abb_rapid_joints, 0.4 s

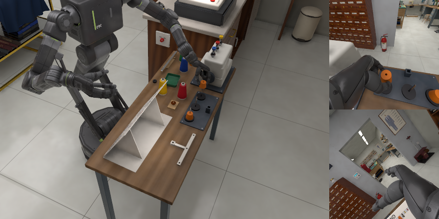R joints 12 49 19 109 -94 44 -121, 502 -352 487, 46 88 -7, 89 -46 6, 96, tips 15 -12 123, 21 106 124, 4 106 125, -13 107 122, -28 104 102. L joints 37 45 -53 90 15 -52 107, 582 268 124, 39 -41 -83, -72 -70 1, 19, tips 15 -23 124, 15 -69 126, 7 -45 62, -10 -42 56, -22 -41 51. Torso joints 385. Base. Camera 1235 -917 1240, -43 55 -71, 77 64 3
T_ROB_R: MoveAbsJ [12.1,48.6,18.7,108.6,-93.7,44.4,-121.2], vmax, fine, tool0;
T_ROB_R: g_MoveTo 96.0;
T_ROB_R: Set_thumb [14.9,-12.0,123.1];
T_ROB_R: Set_index [21.1,105.7,124.2];
T_ROB_R: Set_middle [3.9,106.3,125.3];
T_ROB_R: Set_ring [-12.5,106.7,121.6];
T_ROB_R: Set_little [-28.1,104.4,102.2];
T_ROB_L: MoveAbsJ [36.7,44.6,-53.2,89.8,15.4,-51.9,106.7], vmax, fine, tool0;
T_ROB_L: g_MoveTo 18.6;
T_ROB_L: Set_thumb [14.8,-23.2,124.4];
T_ROB_L: Set_index [14.7,-69.0,125.6];
T_ROB_L: Set_middle [6.5,-44.7,62.5];
T_ROB_L: Set_ring [-10.3,-42.0,56.4];
T_ROB_L: Set_little [-21.6,-41.4,51.3];
Set_torso [385.4];
Set_base [0.0,0.0,0.0];

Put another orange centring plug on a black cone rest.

T_ROB_L: MoveAbsJ [36.2,44.2,-53.2,89.1,14.8,-51.2,106.9], vmax, fine, tool0;
T_ROB_L: g_MoveTo 3.7;
T_ROB_L: Set_thumb [15.9,-40.1,120.4];
T_ROB_L: Set_index [17.1,-52.3,121.4];
T_ROB_L: Set_middle [6.5,-44.7,62.4];
T_ROB_L: Set_ring [-10.5,-42.2,56.2];
T_ROB_L: Set_little [-21.0,-40.9,51.6];
Set_base [-0.1,0.0,0.0];
